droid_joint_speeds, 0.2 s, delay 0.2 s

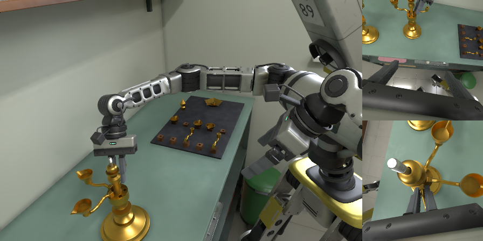R joints 90 33 -89 59 -72 75 -46, 601 -169 168, 11 40 -91, 95 -32 -3, 11. L joints 115 46 -77 137 -80 73 -132, 313 47 327, 38 -44 -82, -76 -65 -1, 110. Torso joints 417. Base. Camera 593 381 665, -27 -81 -52, -94 34 -3

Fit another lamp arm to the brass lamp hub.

[-0.01, -0.23, 0.05, -0.49, 0.05, 0.25, -0.62, 1.00, 0.00, 0.00, 0.00, 0.00, 0.00, 0.00, 0.00, 0.00, 0.000, 0.000, 0.000, 0.00]
